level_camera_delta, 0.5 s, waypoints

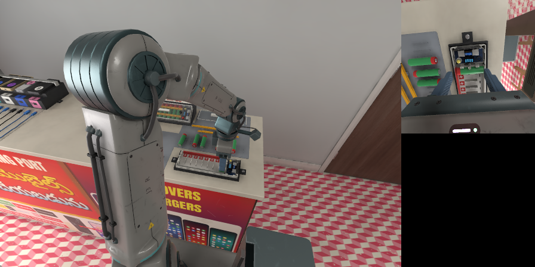R 83 537 450, 0 100 1, -22 1 -98, 69. Base. Head -77 42. Camera 584, 0 68 74, 100 0 0

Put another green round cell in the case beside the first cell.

R548489592500500501511 B500500500
